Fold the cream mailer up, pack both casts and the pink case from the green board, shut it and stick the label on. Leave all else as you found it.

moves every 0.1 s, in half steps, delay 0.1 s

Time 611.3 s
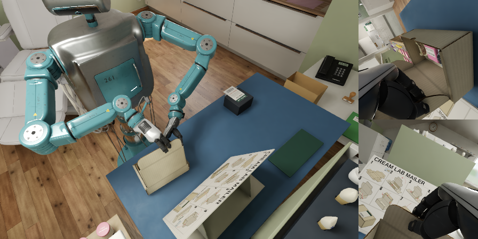C551 R476668351548586483549457424000t515541623i522553625m503553625e377637343 L487696364550535421586484548000t516463624i521450625m505452625e521635461

R493508513474500483500e499522506
R491508513474500483500e499520506
R493510513476500485500i498481491
R493512513476500485500
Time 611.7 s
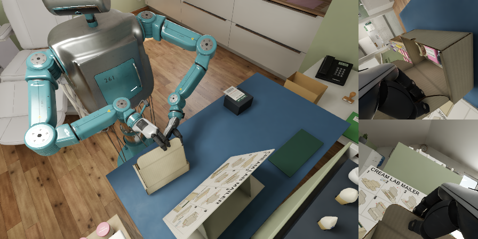C551 R475669353558575467542438434000t515542623i521554625m503553625e376642344 L487696364550535421586484548000t516463624i521450625m505452625e521635461

R493514513474500485500
R491518513474500485500
R491520513474500485500
R491524513476500485500t503523489i502479490m502489494e506528513
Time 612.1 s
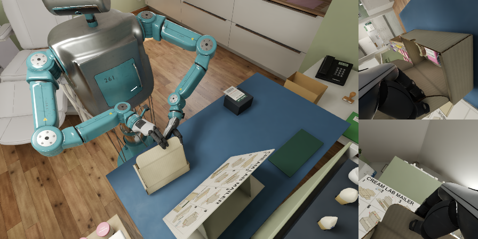C551 R474670355566560455534422447000t515542623i518555625m503553625e376648347 L487697364550535421586484548000t516463624i521450625m505452625e521635461

R491526513476500485500e508526515
R495522509485500492500 Lt501471486m500507496
hold
hold
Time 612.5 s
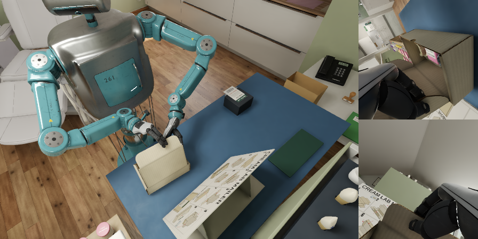C551 R473672357571548448527414457000t515543623i519555625m505553625e377651349 L487697364550535421586484548000t516462624i521450625m505452625e521636461

R500512500
R500514500500500502500
R495520509496502502500
R492528515490504503500t502522490
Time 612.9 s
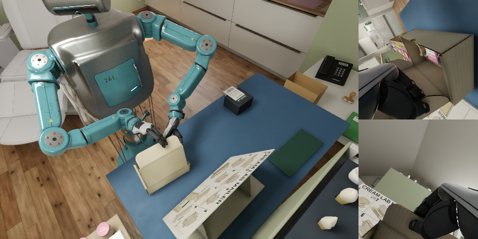C551 R473672358571547447527413458000t515543623i519555625m505554625e377652349 L487697364550535421586484548000t517462624i521449626m505451625e521636461

R492536517486504502500
R493542513486502498500
R493542509485500494500
R495544507485500494500t502525488i500482491e510522517
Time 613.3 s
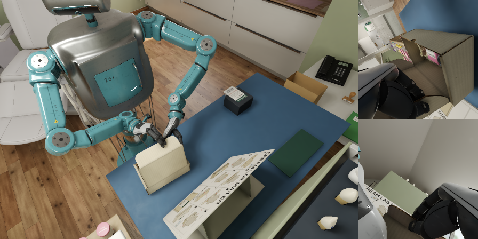C551 R471678360571538441523408468000t514540624i519552624m505554625e379657352 L487696364550535421586484548000t517462624i521449626m505451625e521636461

R498546502485500496500
R502546498490500497500
R500538496496500500500t504527487i498483492m499487495
Lt500473487i498520490m500507497
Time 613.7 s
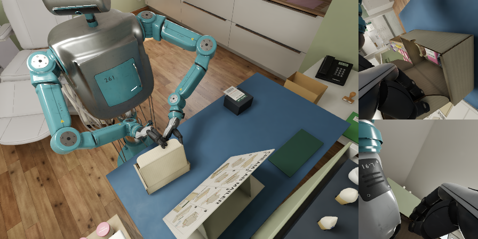C551 R472681361573527438516404478000t514540624i522553625m506557626e381660355 L487697364550535421586484548000t517462624i521449626m505451625e521636462

hold
hold
hold
R499512494511500511500t503524489i495483492m500486494 Lt499473487i498521489
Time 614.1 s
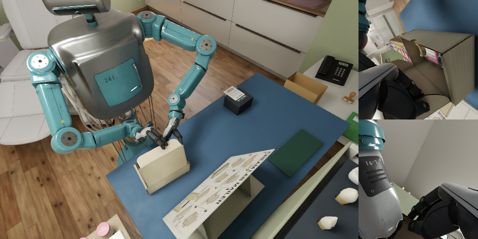C551 R471682361574526438516404478001t515540624i525553625m505559627e381660356 L487697364550535421586484548000t517461623i520449626m504451625e521636461

R501502492516500512500t501511496i497493497m500493497
R501494492518500514500t500499500i502500500m501500500
R501488492518500516500i506500500m501501500
R503482492520500516500t501498500i502501500m500502500
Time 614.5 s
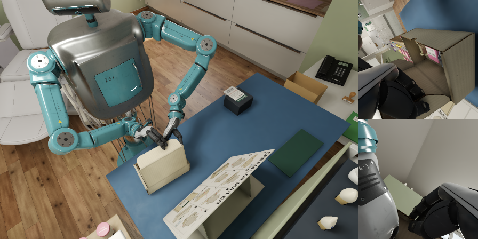C551 R472679359572537441522408469004t515539624i525556626m505560627e379658353 L487696364551535421586484548000t517461623i522449626m504451625e521635461

R503478494522500516500t500498500i501501499m500502500e494472481 Lt498473487i497520490
R502478496522500514500t500496500i501502499m500504500e496472482
R500476498520502512500t500490500i500509499m500507499
R493478507517506510500t500485500i498515499m499511498
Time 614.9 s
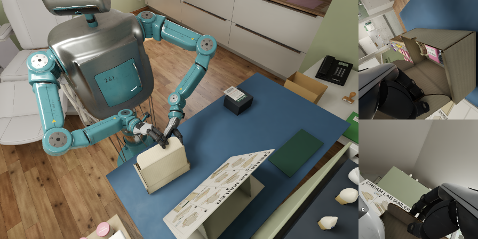C551 R472675359567552447530416456012t515535624i526561625m505564627e378652350 L487696364550535421586484548000t516461623i521449626m504451625e521635461

R488480516513508509500i495516499m499508499
R488480518511508509500i496510499m499505499
R491478511513508511500i497501501m500501500
R498476498518508518500i499497501
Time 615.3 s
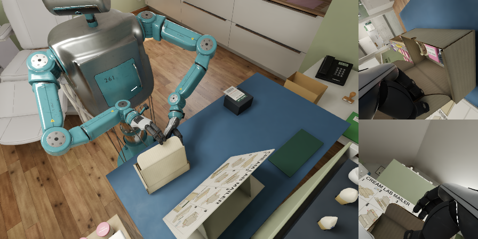C551 R469671362560562449533423446035t515523624i521575624m504572625e379652350 L487696364550535421586484548000t516461623i521449626m504451625e521635461

R505476487523510523500i500496501e517472492
R508476479525510527500
R511476477528510529500 Lt498474488i498521490
R513476470528508531500
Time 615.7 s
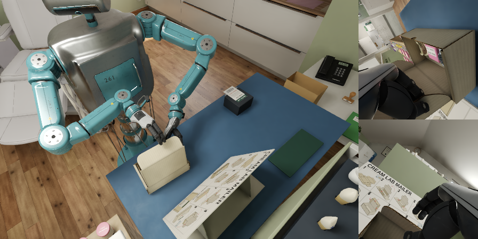C551 R470667358544580458542441431034t515522624i521571625m504572626e383646348 L487696364550535421586484548000t516461623i521449626m504451625e521635461

R514478468528506531500
R516484464528506531500
R518494464528506531500e524466497
R518510464528504531500
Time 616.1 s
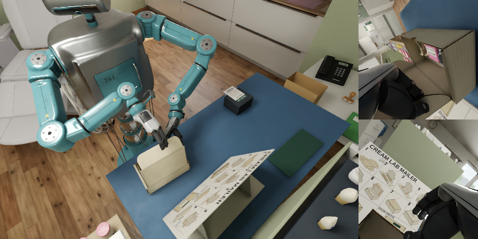C551 R473664352522594475549467419034t515522624i521571625m504572626e387639347 L487696364550535421586484548000t516462624i521449626m504451625e521635461

R518522464526504529500
R511520475514504518500
R505512489t501503501
R502504498500500500500t502503501
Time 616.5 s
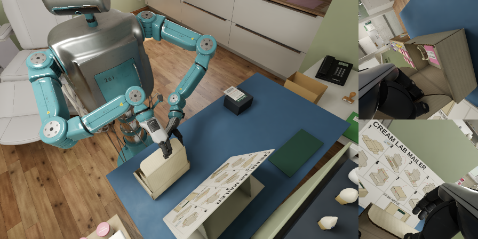C551 R474667347508599486551484415037t513520624i521571625m504572626e391637348 L487696364551535421586484548000t515462624i521449626m504451625e521635461

Rt503504501
Rt504505500
hold
R502496498500498498500t504505499
R503490494500494500500t504506499
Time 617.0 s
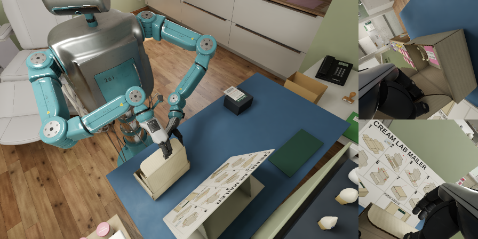C551 R474667347507599487551485416036t513520625i521571625m504572626e391637348 L487696364551535421586484548000t515462624i521449626m504451625e521635461

R509496487502484502500t504505499
R512508480504476504500t504505499
R508516479506476501500
R504520485504480502500
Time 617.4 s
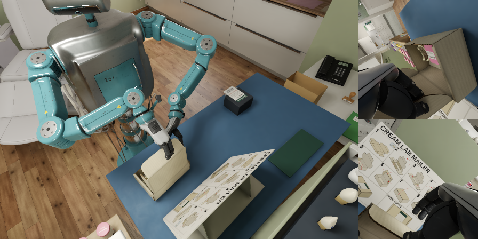C551 R476667345507599490562488422035t515522624i521571625m504572626e388636346 L487696364551535421586484548000t515462624i521449626m504451625e521635461

R500520496
R496522504500496500500
R495524509502500500500 Lt498473487m501507495
R495524509502500502500
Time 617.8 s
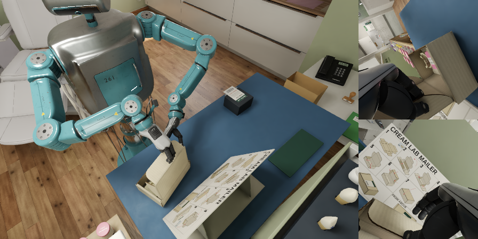C551 R475670344506600493568490427033t516523624i521571625m504572626e386638346 L487696364551535421586484548000t515462624i521449626m504451625e521635461

R497524506504500504500
R499524506507500505500t502502500
R500526504509500507500
R502524500509500507500e506498501
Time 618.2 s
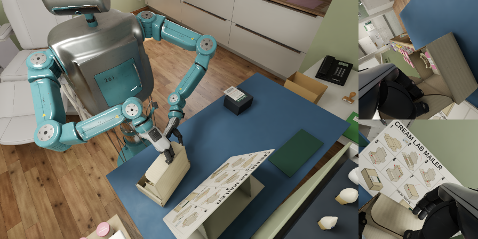C551 R474675346503600497568496427032t516524624i521571625m504572626e386639347 L487696364551535421586484548000t515462624i521449626m504451625e521635461

R502518500t502501500
R500518502502502504500
Rt502501499
Ri500502501
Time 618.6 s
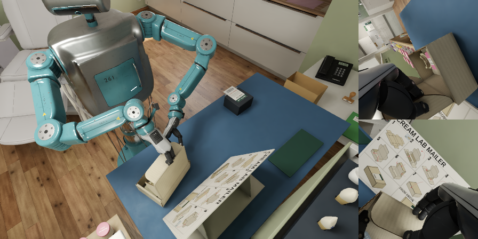C551 R475675346501600499567499426032t515523624i521570625m504570625e387638347 L487696364551535421586484548000t515462624i521449626m504451625e521635461

Rt501501500i500499501m500498501
R500516500t500499500i500497500m500496500
R502516498i500496500m500496500
R504516498i500498500m500498500
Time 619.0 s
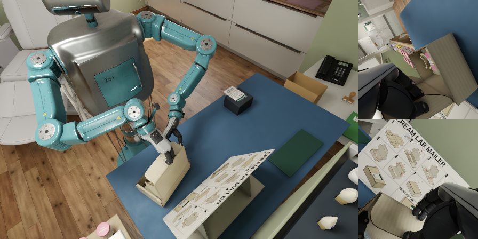C551 R475676345501600499567499426032t516520624i521567625m504568625e387638347 L487696364550535421586484548000t515461623i521449626m504451625e521635461

R504516498t500513498i500495499m500498499
R504514498t502525494i500489497m500496498
R504514498t503534490i499484494m500493497 Lt497474488m500508496
R502514496i499485495
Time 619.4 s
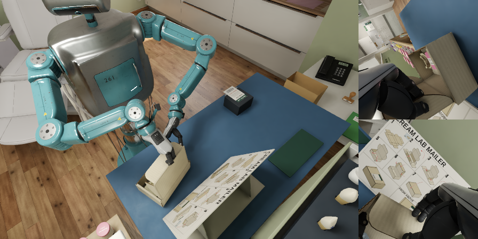C551 R476676345501600500567499426025t515523624i521562624m504564623e388638347 L488696364551535421586484548000t515462623i521449626m504451625e521635461

R499512494500500502500t503524492m500497499
Rt503509497i500501501m500501501
Rt502504499i500503502m500503502
Rt502500500i501506503m500504502
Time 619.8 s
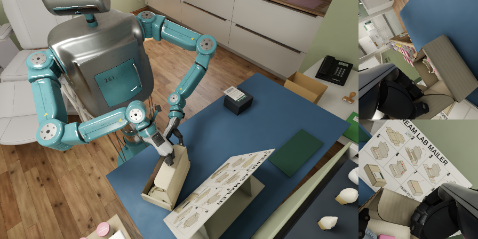C551 R475677344500600500568501426000t514541620i520552620m504559621e388638347 L488696364551535421586484549000t515462624i520449626m503452625e521635461

Rt502496501i501508503m500505502
Rt501498502i501504503m500500502
Rt499489504i501511504m500504503
R496504504i501512505m500504504
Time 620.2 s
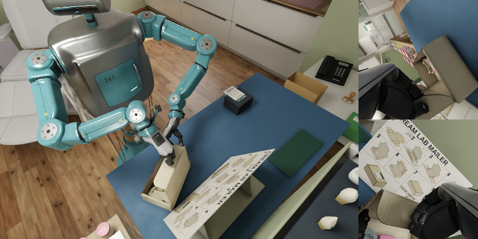C551 R476677345500600501568501426004t516538621i521555622m504560623e388638347 L487696364551535421586484548000t515462624i520449626m503452625e521635461

R489504513i500513504m500505503
R491506511t500497501i500512503m500504502
R497506506m500501500
Ri501508501m500499499
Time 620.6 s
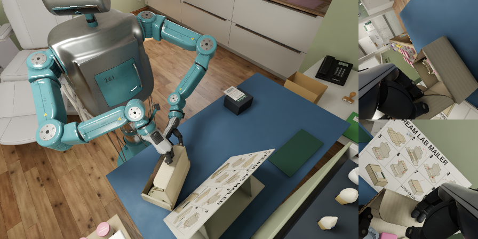C551 R474677346500600500567500426020t515530624i521564626m504566626e387639347 L487696364551535421586484548000t515462624i520449626m503452625e521635461

hold
R500500500 L500500500
hold
Ri500504501
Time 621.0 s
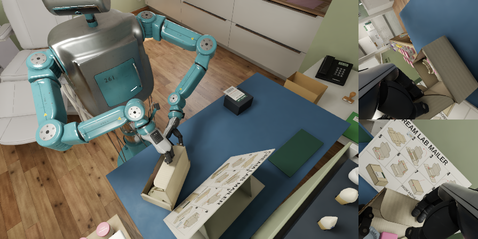C551 R474676347500600500568500426021t515530624i521566626m504564625e387639347 L487696364551535421586484548000t515462624i520449626m503452625e521635461

hold
Ri500503501
R498504502 Lt497474488i498522489
R492506515498500498500i501502501
R487508526498500496500
R488508532i501500500
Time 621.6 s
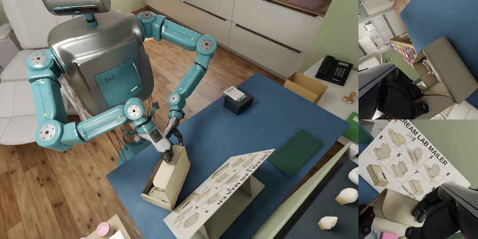C551 R473677349502600499567499426022t515530624i521568627m504564625e386640347 L487696364550535421586484548000t515462624i521449626m503452625e521635462

R491506527i500498500
R494504517
Ri500497500
Ri500497499
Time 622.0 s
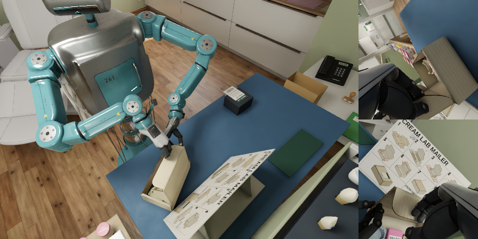C551 R472677353502600499567498426021t515530624i522567627m504564625e386641347 L487696364550535421586484548000t515462624i521449626m503452625e521635462

Ri500497499
R502496500t500496500i499502499m500504500
R506480497t500493500i499507499m500507500
R509466495i500509499
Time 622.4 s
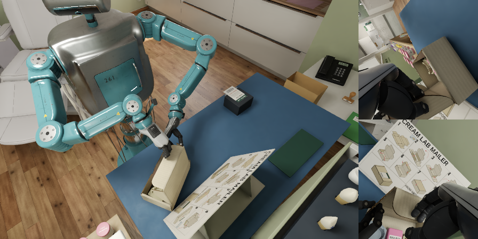C551 R472675352502600499568499426025t515527624i521566625m504567625e386640347 L487696364551535421586484548000t515462624i521449626m503452625e521635462

R511458493
R513458488500498500500i500502500m500503500
R514464482498492498500i500499501
R516474478496486496500
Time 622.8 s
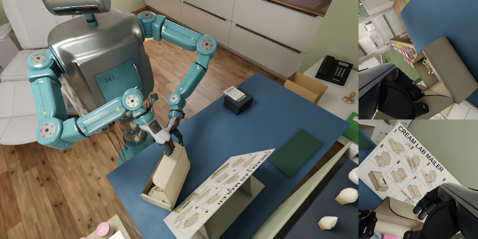C551 R475667350502600499569498428034t515523624i521572625m504572625e388635346 L488696364551535421586484548000t515462624i521449626m503452625e521635462

R517486472495478495500m500499500
R518496468495470493500m500499500
R518500466495468491500
R518500466495468491500e477496491
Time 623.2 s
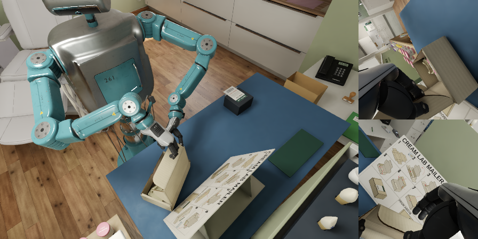C551 R479665344507600496582492443034t515523624i521571626m504571625e385635345 L487696364550535421586484548000t515462624i521449626m503452625e521635462

R520500465493468493500
R517500472493472493500
R508502485
R501500494500496498500
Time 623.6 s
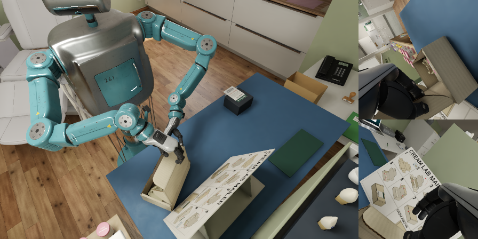C551 R483665338512599494590487459034t515523624i521571626m504571625e383634344 L487696364550535421586484548000t515462624i521449626m503452625e521635462

hold
R500500500
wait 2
R500502502
hold
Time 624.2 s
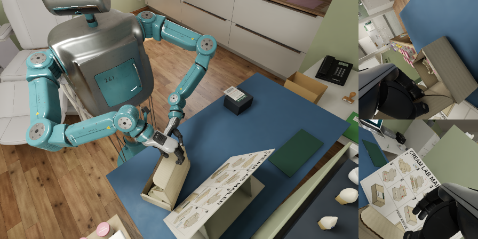C551 R483665338512599494590487459034t515523624i521571626m504571625e383634344 L487696364550535421586484548000t515462624i521449626m503452625e521635462

hold
hold
R506510497500496502500t500498500i500502500m500502500
R511518495502494504500
R508522497502496504500
